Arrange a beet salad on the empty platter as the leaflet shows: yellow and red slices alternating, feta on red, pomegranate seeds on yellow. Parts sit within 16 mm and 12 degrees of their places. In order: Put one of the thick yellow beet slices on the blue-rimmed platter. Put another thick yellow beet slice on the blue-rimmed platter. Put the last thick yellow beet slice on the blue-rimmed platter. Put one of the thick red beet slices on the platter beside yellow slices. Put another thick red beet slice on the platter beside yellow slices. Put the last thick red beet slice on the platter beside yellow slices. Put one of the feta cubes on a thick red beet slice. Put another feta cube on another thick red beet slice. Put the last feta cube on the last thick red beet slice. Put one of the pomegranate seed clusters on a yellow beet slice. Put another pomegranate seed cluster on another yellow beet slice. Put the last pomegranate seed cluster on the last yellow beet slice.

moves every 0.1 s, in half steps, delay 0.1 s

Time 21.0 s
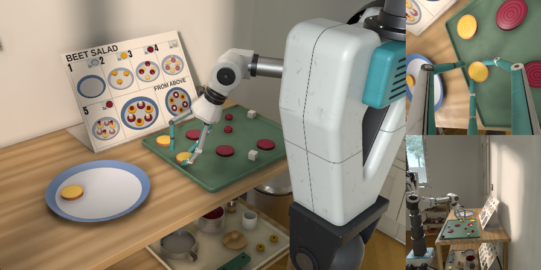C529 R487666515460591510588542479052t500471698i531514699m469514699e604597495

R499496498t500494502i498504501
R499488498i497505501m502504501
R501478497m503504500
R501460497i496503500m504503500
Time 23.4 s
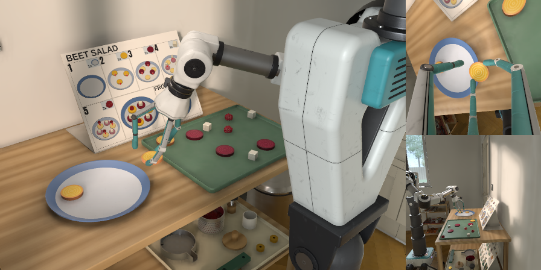C529 R463650488459590512587543476056t500466699i531517699m469517700e581599496

R406512388m511499498
R415528396500506500500i489499498
R425540409
R442552429
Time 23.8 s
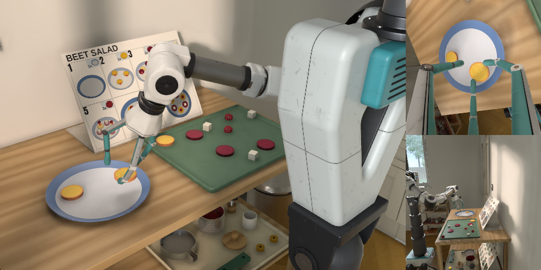C529 R449653472459590513586543474056t500466699i530517699m469518700e563603490

R462558452i489499499
R479558470m512498498
R491548484
R496536493i488498498
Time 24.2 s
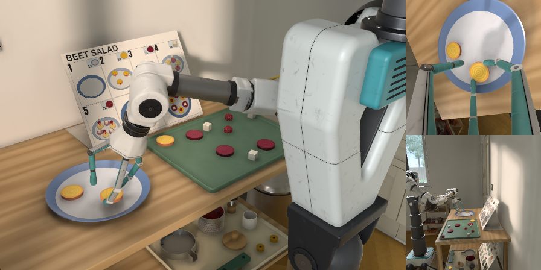C529 R442662464460591513586543473057t500466699i531518700m470517700e556607484

R500524496m512498498
Rt500494500i493501498m507501498
Rt500491500i497503498m503503499
Ri498504499m502504499
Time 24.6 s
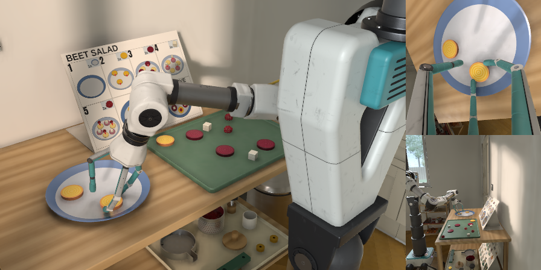C529 R442666464459590513586543473060t500462699i531518699m469518699e556609483

Ri499504499m501504499
Ri500503500m500504500
Ri501503500m499504500
Ri502503501m498504501
Ri503503501m497504501
Ri503503501m496504501
R499488498i504503501
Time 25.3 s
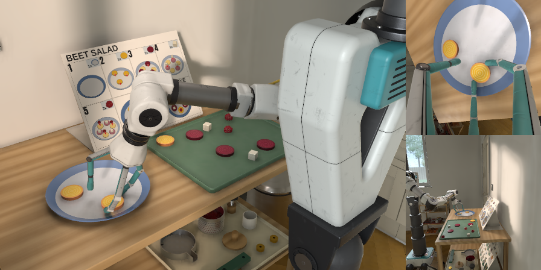C529 R442666464459590513586543473067t500457699i533521699m467521699e556609483

R500468500m495503501
R505444513501502502500t500497500i506503501m493504501e503486514
R517426539501504502500i504500500m496500500e515478528
R532426569501508502500i502499500m499499500e534472536
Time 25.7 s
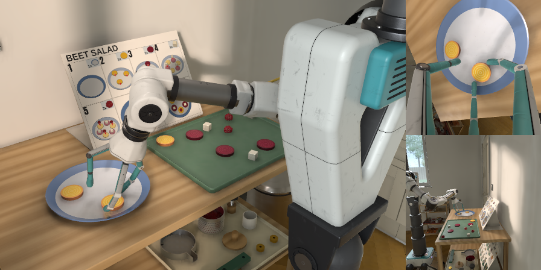C529 R442662464459590513586543473076t500456699i537524700m462524700e556608484

R543438598500512500500m500498500
R552456615500516500500
R556472627500520500500
R558484630501522502500
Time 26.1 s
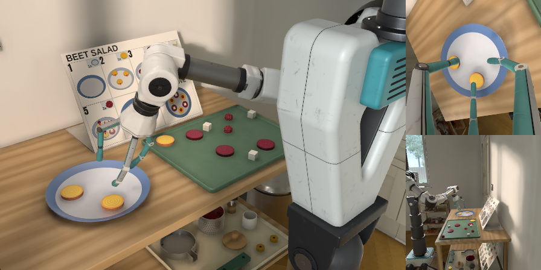C529 R448652478459590516584544468079t500454699i540523700m460523700e562604490

R557492633501524502500
R557496633501524502500
R558498635503524501500
R560500634503524501500
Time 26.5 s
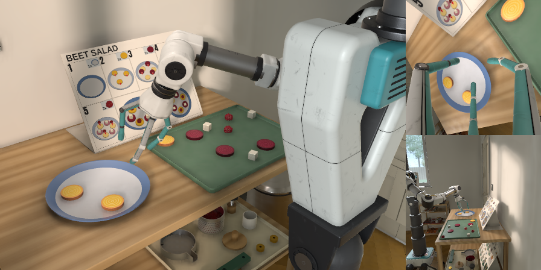C529 R457651499461590521579544458079t500454699i540523700m460523700e573600494

R559504632503522501500
R556510627501520502500
R551514618501518502500
R544518601501514502500
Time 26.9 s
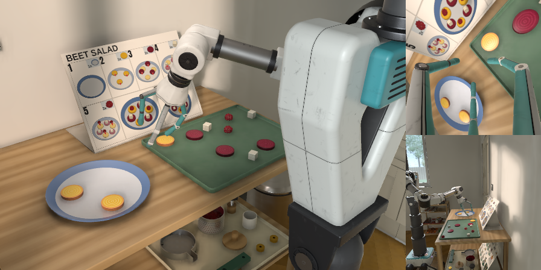C529 R467651521463589526573545449079t500454699i540523700m460523700e582597497

R536522581
R524520555
R515512531503502501500
hold
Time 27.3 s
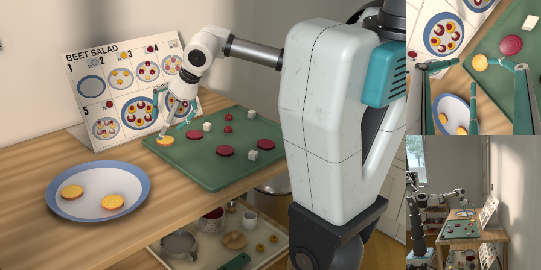C529 R473655536464589528570545445079t500454699i540523700m460523700e586596498

hold
R499498498
hold
hold
R492514502
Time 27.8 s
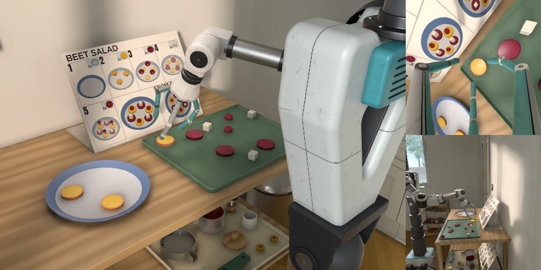C529 R474656538464589529569546445079t500454699i540523700m460523700e587596498

R486530508
R482544510
R481544511
R484536509500500500500
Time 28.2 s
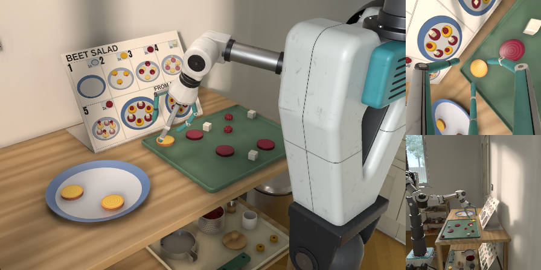C529 R472660539464589529570546445079t500454699i540523700m460523700e585597497

R488528507t500503500i498498500m503499500
R492518502t500508500i493495500m507496500
R496510500t500501500i498499500m502499500
Rt500506499i492496499m508496499
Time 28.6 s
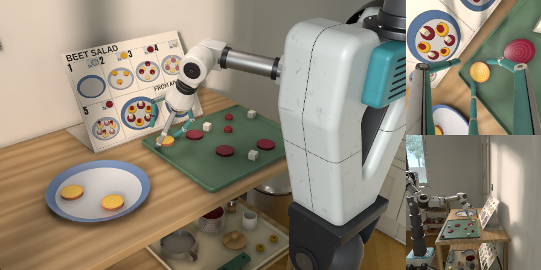C529 R470665541464589529570546445071t500458699i537521700m463521700e582599496

Rt500511498i487493497m513493497
Rt500513498i485492497m515492497
Rt500510499i485493498m515493498
Ri486495498m514495498
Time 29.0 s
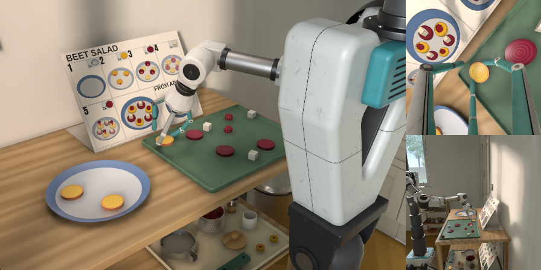C529 R470666541464589529570546445053t500470698i531515698m469515698e582599496

R501494497t500493502i498504501m501504501
R501486497i498506501m501505501
R501474497i498506501m502505501
R501458497m503503500
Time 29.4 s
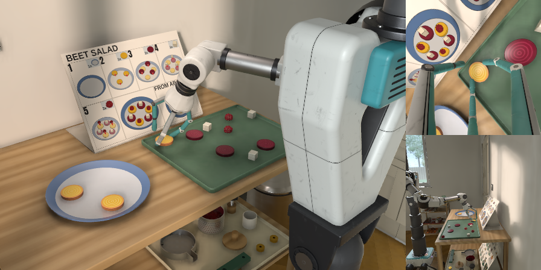C529 R470666541464589529570546445056t500467699i531516700m468516700e582599496

R499448498i497501500m504501500
R499456498
R498472496i496499499m505499499
Ri495498499
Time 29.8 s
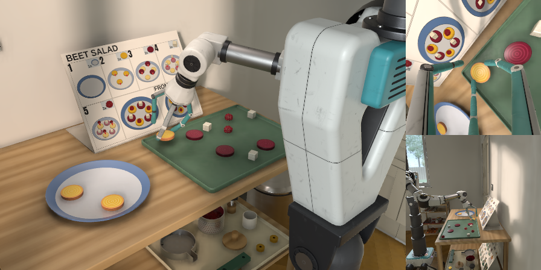C529 R470659541464589529569546445059t500466699i532520701m468520700e583597498

Rm505498499
Ri494497498m506498499
Rm506498499
Rm506497499
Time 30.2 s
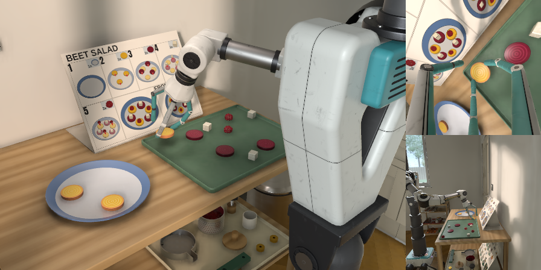C529 R470658541464589529570546445058t500466699i531519700m469519700e582596498

Ri494498499m507497499
R500494496i493498499
R491482484m508498499
R480466468500498500500
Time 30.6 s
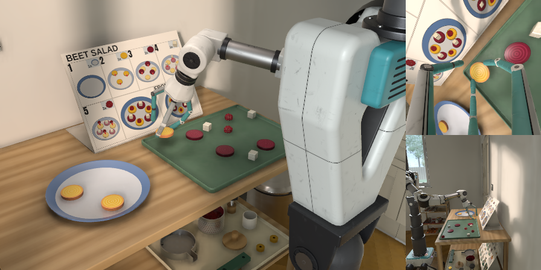C529 R470658541464589529570546445057t500466699i531517699m469517700e582596498

R461458442500496500500
R446456418500494500500i492498499m508498498
R432462398500492500500
R423472385499488498500i491499499m508498498e435512486
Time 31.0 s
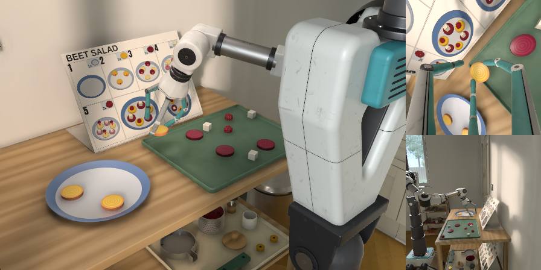C529 R465653534464589528570546446057t500466699i531517699m469517700e579596498

R419484378499486498500
R415492375499486498500m509499499
R417502375500486500500i490498499
R419514378500488500500
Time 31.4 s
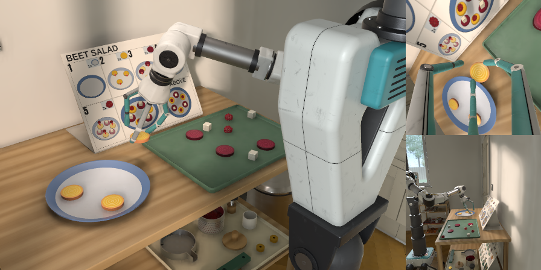C529 R452650516462589525574545450056t500466699i531517700m470517699e568598495

R428530391500490500500
R440546408500492500500
R459558434i490499498m510499498
R474562457
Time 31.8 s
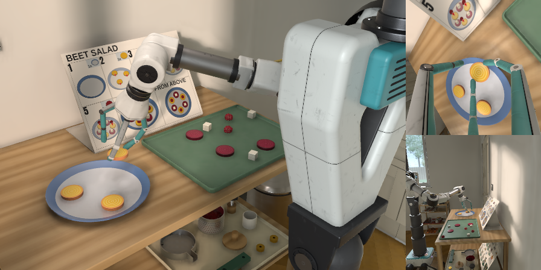C529 R440654498461589523577545455056t500466699i530517700m469517700e557601490

R487554477m511499498
R496546489i489499498
R498530492
R500518496t500497500i492500498m508500498
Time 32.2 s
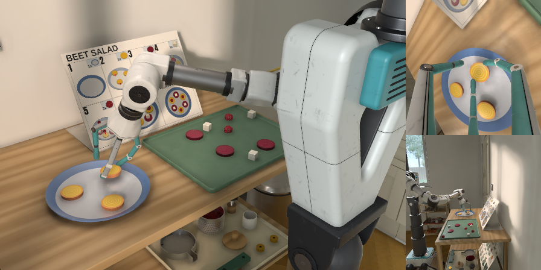C529 R437663493461589522577545456056t500466699i530517700m469517700e554604486

Rt500491500i498504499m502503499
R499500498i499504499m501504499
Ri500504499m500504499
Ri501503499m500503499
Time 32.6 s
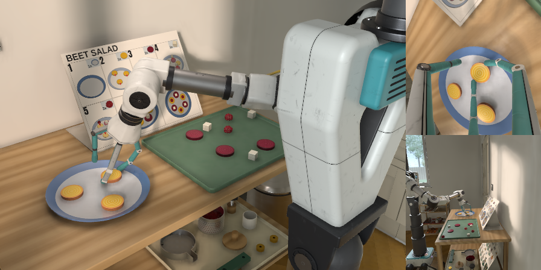C529 R437666493461589522577545456064t500458699i531520699m468520699e554605486

Ri502502500m499502500
R501498497i502501500m498501500
Ri503501501m498501501
Ri503501501m497500501
R501496497i504501501m497500501
R502478499m497500501
R504454503t500498500i505502500m495502500
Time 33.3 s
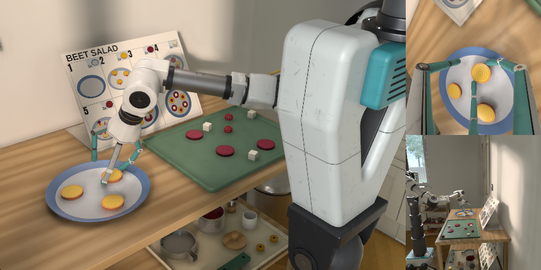C529 R437665493461589522577545456071t500457699i535522699m465522699e554605486

R520432519500502500500i504501500m496501500
R544422538500506500500t500498500i502500500m498500500
R571432562500512500500
R589448579500518500500e577484535
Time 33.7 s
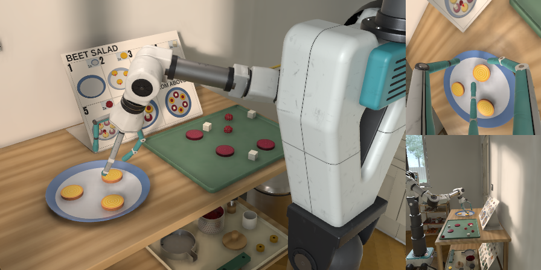C529 R439657496461589523577545455078t500455699i540523699m460523700e556602489

R599466589500522500500
R605480595499526498500
R606488597501528497500
R608494596501530497500
